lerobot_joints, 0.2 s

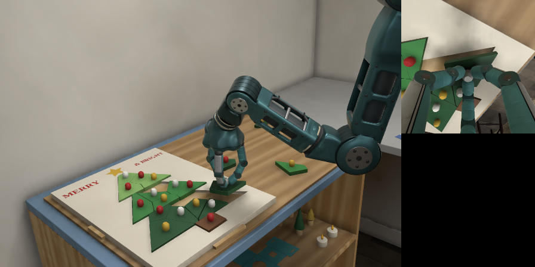R joints -41 4 121 -25 -93 -148, 372 195 71, 0 0 -100, -100 0 0, 10, tips 0 -14 152, 11 7 152, -11 7 151. Torso joints 682. Base. Camera -279 785 566, 72 -58 -39, -64 -76 -6
{"j1.pos": -41.3, "j2.pos": 4.5, "j3.pos": 121.1, "j4.pos": -25.0, "j5.pos": -93.1, "j6.pos": -147.5, "grip.pos": 7, "thumb_x.pos": 0.0, "thumb_y.pos": -14.1, "thumb_z.pos": 151.7, "index_x.pos": 11.5, "index_y.pos": 6.6, "index_z.pos": 151.8, "middle_x.pos": -11.5, "middle_y.pos": 6.6, "middle_z.pos": 151.4, "t1.pos": 681.8, "forward.pos": 0.0, "left.pos": 0.0, "turn_left.pos": 0.0}

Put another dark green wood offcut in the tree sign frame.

{"j1.pos": -41.2, "j2.pos": 4.3, "j3.pos": 121.2, "j4.pos": -25.1, "j5.pos": -92.8, "j6.pos": -147.2, "grip.pos": 0, "thumb_x.pos": 0.0, "thumb_y.pos": -3.4, "thumb_z.pos": 146.1, "index_x.pos": -3.0, "index_y.pos": -1.8, "index_z.pos": 143.0, "middle_x.pos": 2.7, "middle_y.pos": -1.4, "middle_z.pos": 142.9, "t1.pos": 681.8, "forward.pos": 0.0, "left.pos": 0.0, "turn_left.pos": 0.0}
